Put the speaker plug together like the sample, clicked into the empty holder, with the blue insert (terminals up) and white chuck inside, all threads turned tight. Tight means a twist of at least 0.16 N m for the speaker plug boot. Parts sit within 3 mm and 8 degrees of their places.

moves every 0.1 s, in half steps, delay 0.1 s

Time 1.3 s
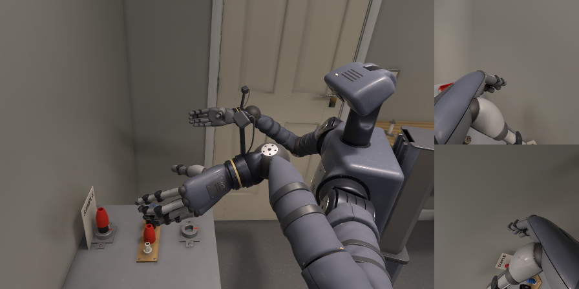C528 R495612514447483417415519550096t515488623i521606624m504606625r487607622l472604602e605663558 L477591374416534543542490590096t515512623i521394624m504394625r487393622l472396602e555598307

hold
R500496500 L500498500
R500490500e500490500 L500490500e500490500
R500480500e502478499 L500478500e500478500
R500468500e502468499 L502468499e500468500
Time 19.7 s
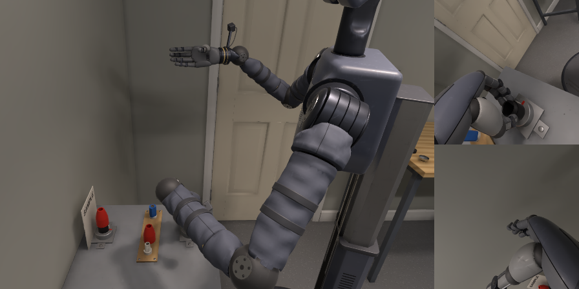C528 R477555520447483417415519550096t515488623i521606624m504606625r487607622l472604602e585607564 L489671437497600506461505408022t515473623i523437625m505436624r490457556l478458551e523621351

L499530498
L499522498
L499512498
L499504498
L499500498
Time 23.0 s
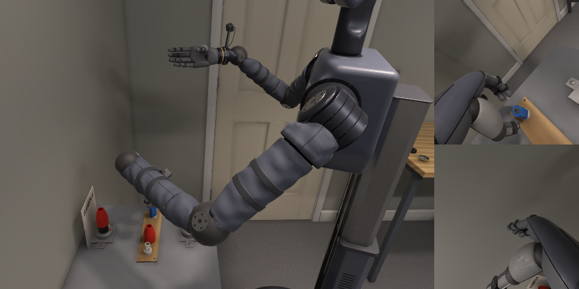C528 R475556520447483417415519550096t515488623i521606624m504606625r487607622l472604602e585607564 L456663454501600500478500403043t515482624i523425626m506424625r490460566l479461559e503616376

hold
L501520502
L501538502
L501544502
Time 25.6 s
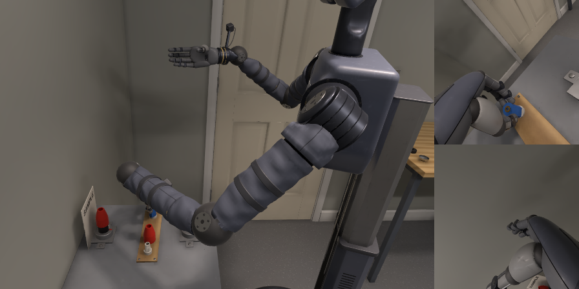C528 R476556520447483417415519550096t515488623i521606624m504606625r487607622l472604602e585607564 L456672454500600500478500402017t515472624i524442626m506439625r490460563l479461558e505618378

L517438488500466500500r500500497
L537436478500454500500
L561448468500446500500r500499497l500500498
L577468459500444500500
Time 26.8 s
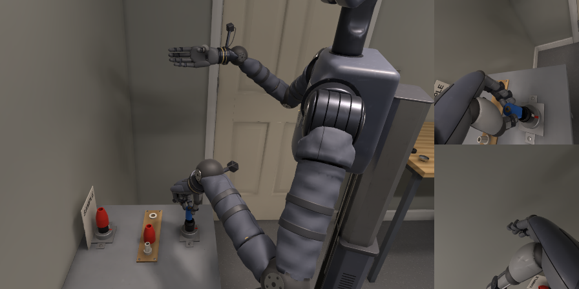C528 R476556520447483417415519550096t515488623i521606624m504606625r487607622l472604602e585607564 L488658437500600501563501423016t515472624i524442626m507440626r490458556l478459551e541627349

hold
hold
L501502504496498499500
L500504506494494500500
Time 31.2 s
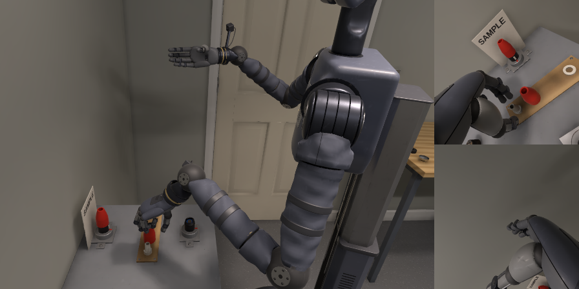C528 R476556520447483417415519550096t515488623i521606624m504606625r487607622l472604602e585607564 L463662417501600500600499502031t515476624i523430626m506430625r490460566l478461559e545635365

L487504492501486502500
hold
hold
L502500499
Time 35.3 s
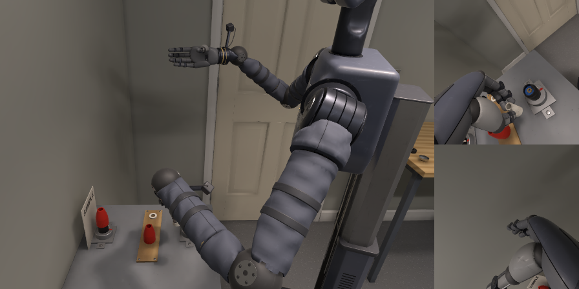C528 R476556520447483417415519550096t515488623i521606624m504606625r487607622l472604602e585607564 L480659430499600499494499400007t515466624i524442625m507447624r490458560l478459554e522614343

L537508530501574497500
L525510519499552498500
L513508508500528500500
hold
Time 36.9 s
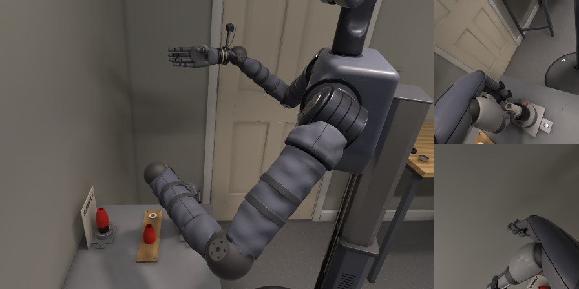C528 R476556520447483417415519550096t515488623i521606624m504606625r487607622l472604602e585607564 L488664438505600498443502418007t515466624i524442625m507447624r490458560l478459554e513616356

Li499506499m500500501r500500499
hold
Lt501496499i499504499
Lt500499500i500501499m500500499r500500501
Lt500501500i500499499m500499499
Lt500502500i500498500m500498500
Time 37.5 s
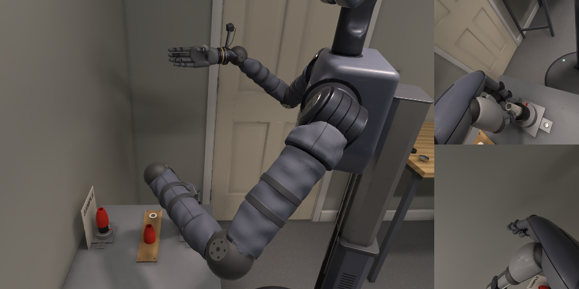C528 R476556520447483417415519550096t515488623i521606624m504606625r487607622l472604602e585607564 L488664438505600498443502418008t514467624i524442626m507446624r490458559l478459554e513617356

Lt500503500i500497500m500496500
Lt500504500i500496500m500495500
Lt500511500i500488500m500485501r500500502l500500502
Lt501518500i500481500m500478501r500502503
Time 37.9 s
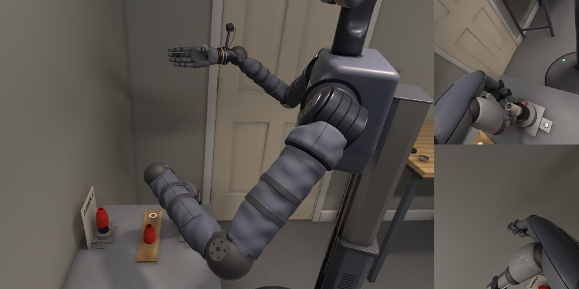C528 R476556520447483417415519550096t515488623i521606624m504606625r487607622l472604602e585607564 L488664438505600498443502418014t514470624i524439626m507443624r490458560l478459554e513617356

Li500483500m500480501r500502504
Ll500500502
Lr500500502
Lr500500502
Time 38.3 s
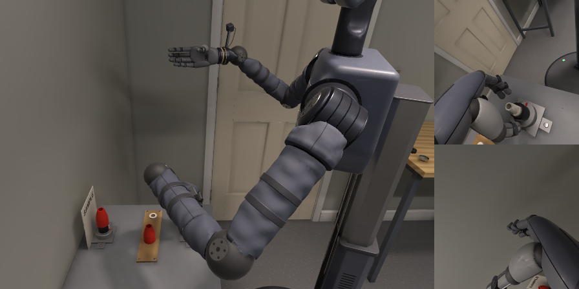C528 R476556520447483417415519550096t515488623i521606624m504606625r487607622l472604602e585607564 L488664438505600498443502418053t515487624i524419626m507419626r490460564l478459557e513617356

Ll500500501
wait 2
Ll501502502
L500496500500498500500
L493484498501492502500l501501501
L483474493501484502500
L457476482501468502500
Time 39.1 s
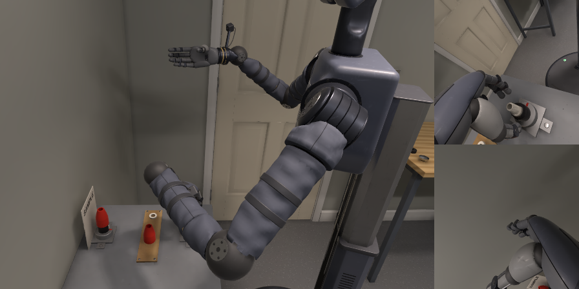C528 R476556520447483417415519550096t515488623i521606624m504606625r487607622l472604602e585607564 L487663438504600499445501416054t515488624i524419626m507419626r490460566l479461559e513616355

L433486475501452502500
L420494471499444503500
L416500468499442504500
L420504471499444504500
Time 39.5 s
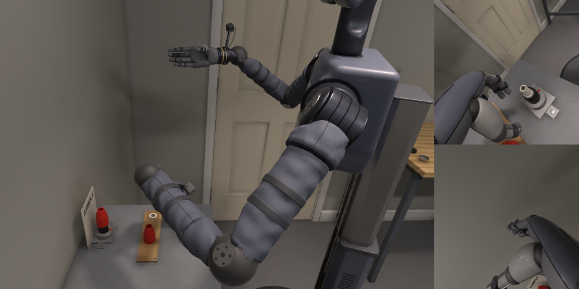C528 R476556520447483417415519550096t515488623i521606624m504606625r487607622l472604602e585607564 L475659433503600500474501404054t515488624i524419626m507419626r490460566l479461559e514614351

L429510474499448504500
L448516481499458504500
L469520487501470504500
L486514494501484502500
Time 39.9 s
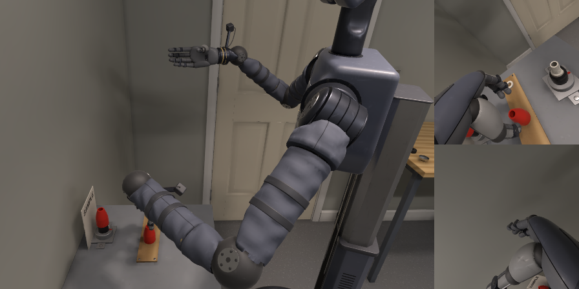C528 R476556520447483417415519550096t515488623i521606624m504606625r487607622l472604602e585607564 L460661427501600500511500401054t515488624i524419626m507419626r490460566l479461559e516614348

hold
hold
hold
L501516502
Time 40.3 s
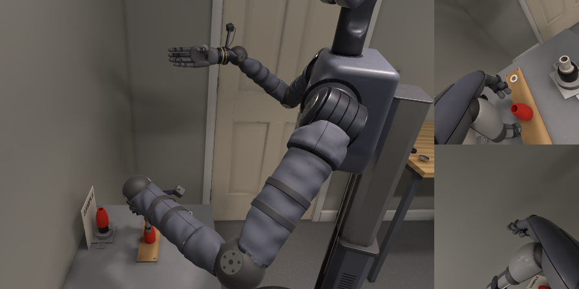C528 R476556520447483417415519550096t515488623i521606624m504606625r487607622l472604602e585607564 L458663427500600500518500402054t515488624i524419626m507419626r490460566l479461559e517615348

L501534504
L501550504
L500554500
L500546500
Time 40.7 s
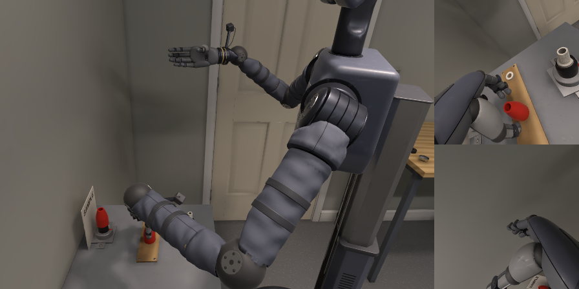C528 R476556520447483417415519550096t515488623i521606624m504606625r487607622l472604602e585607564 L458671427500600500518500402054t515488624i524419626m507419626r490460566l479461559e518616350

L500534500
L500518500
hold
hold
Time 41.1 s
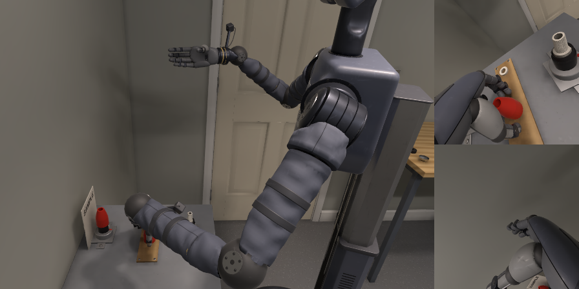C528 R476556520447483417415519550096t515488623i521606624m504606625r487607622l472604602e585607564 L458677427500600500518500402054t515488624i524419626m507419626r490460566l479461559e519619352

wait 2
Lt500495500i500505500m500505500
hold
Lt500495500i500505500m500506500
Lt500496500i500506500m500506500
Lt500496500i500506500m500506500
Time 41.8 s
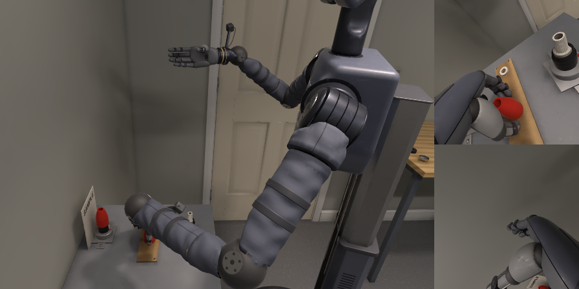C528 R476556520447483417415519550096t515488623i521606624m504606625r487607622l472604602e585607564 L458677427500600500518500402045t515483624i524424626m507424626r490460566l479461559e519619352

Lt500496500i500506500m500506500
Lt500496500i500506500m500506500
Lt500496500i500506500m500506500
Lt500501500i500506500m500501500
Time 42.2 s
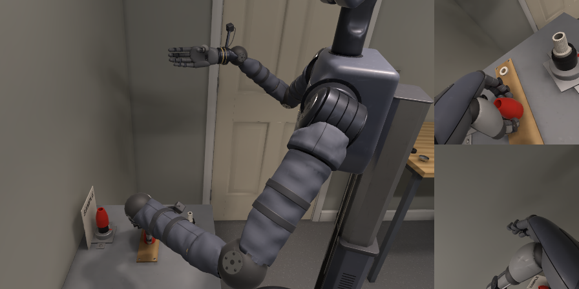C528 R476556520447483417415519550096t515488623i521606624m504606625r487607622l472604602e585607564 L458677427500600500518500402033t515479624i524431626m507431626r490460566l479461559e519619352

Lt500495499i499502499m500502499
Lt501487497i499504498m499505497r500499498l500500498
Lt501482496i499505498m499507497r500500497
L500490500500496500500t501484497i499507498r500500497l501500497
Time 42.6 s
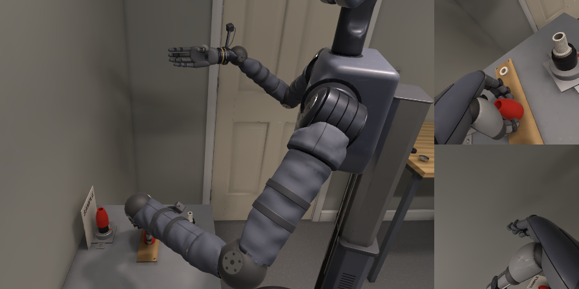C528 R476556520447483417415519550096t515488623i521606624m504606625r487607622l472604602e585607564 L458677427500600500518500402031t515479624i524433625m506433625r490460565l479461559e519619352

L500474500500486500500i499508498m500507498r500500497
L503456501500464500500t501485497m500508498r500500497l501499498e527512492
L507442502500436500500t501484497r500500497l500500498e549528495
L516436503499414498500t502483496i499509498m500509497r500500497l500500498e559536507
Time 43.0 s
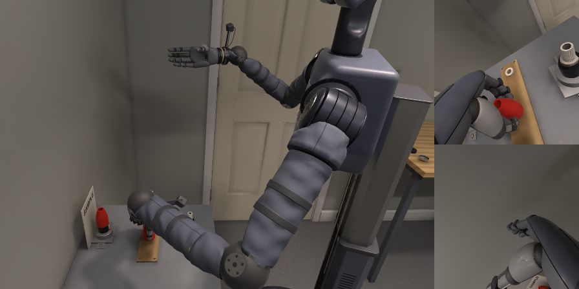C528 R475556520447483417415519550096t515488623i521606624m504606625r487607622l472604602e585607564 L458672427500600500530500405030t515478624i524433625m506433625r490460562l479460556e521619350

L525432507498404501500l500500498e558544526
L535438512498398501500r500499498l500499498e562554556
L550448518500394500500r500499498l500499498e565562586
L564464522500392500500e567560611
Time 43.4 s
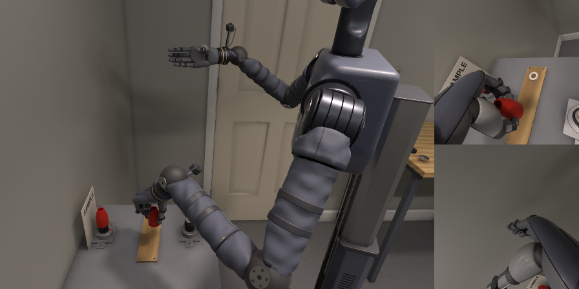C528 R476556520447483417415519550096t515488623i521606624m504606625r487607622l472604602e585607564 L463658429500600500583500444029t515478624i524433625m506433625r490460559l479460553e534628356

L572482523498392501500e563550621
L577494526498392501500t501483496r500499499l500499499e552534620
L575500527497396499500e546520620
L568506523497406499500e544510612
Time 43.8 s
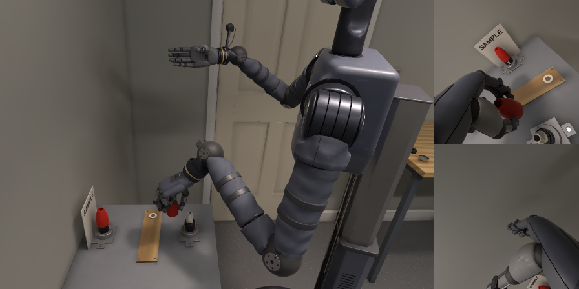C528 R476556520447483417415519550096t515488623i521606624m504606625r487607622l472604602e585607564 L477653433499600501598500520029t515478624i524433625m506433625r490459557l478459552e547639379

L552512519497428499500r499498499
L534514514497452499500
L517508507499478498500
L504504501499494498500
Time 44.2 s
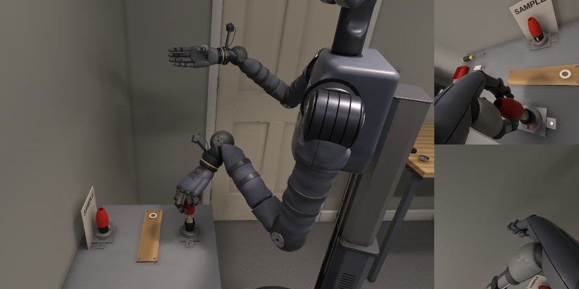C528 R476556520447483417415519550096t515488623i521606624m504606625r487607622l472604602e585607564 L488655437499600500573501568029t515478624i524433625m506433625r490457556l478458551e554640398

hold
L500500500
hold
L498502501499502498500
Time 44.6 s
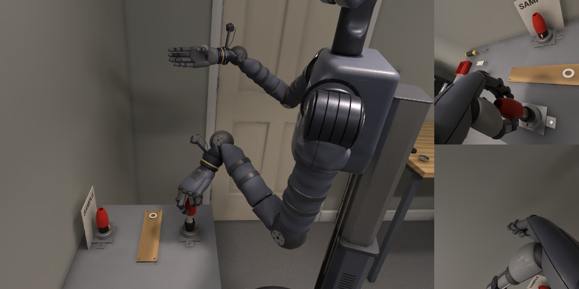C528 R476556520447483417415519550096t515488623i521606624m504606625r487607622l472604602e585607564 L488655437500600500571500570029t515478624i524433625m506433625r490457556l478458551e555640399

L497506499
L497516499
L499526498e500502487
L501528497e500502485
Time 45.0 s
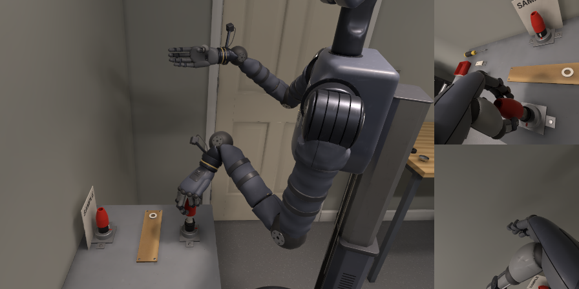C528 R476556520447483417415519550096t515488623i521606624m504606625r487607622l472604602e585607564 L488657437501600500572500569029t515478624i524433625m506433625r490457556l478458551e555640398

L500526500
L501522502
L500516500
L500512500
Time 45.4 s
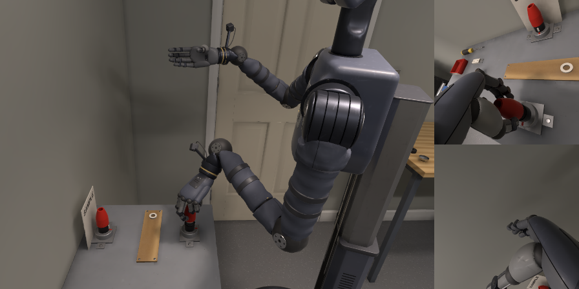C528 R476556520447483417415519550096t515488623i521606624m504606625r487607622l472604602e585607564 L488663437501600499572500569029t515478624i524433625m506433625r490457556l478458551e556640396

L500510500
L499510498
L499508498
Lt503483496i498509498m500508497
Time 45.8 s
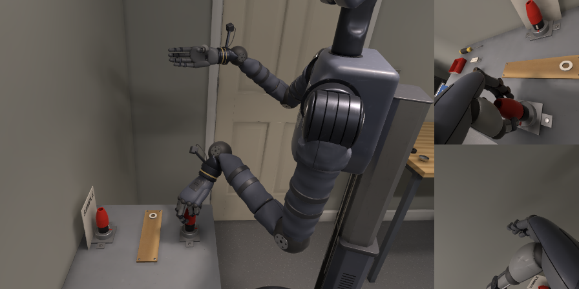C528 R476556520447483417415519550096t515488623i521606624m504606625r487607622l472604602e585607564 L488665437501600500572500569029t515478624i524434625m506433625r490457556l478458551e556640396

L500504500
hold
hold
L500504500500532500500
L501504502500568500500
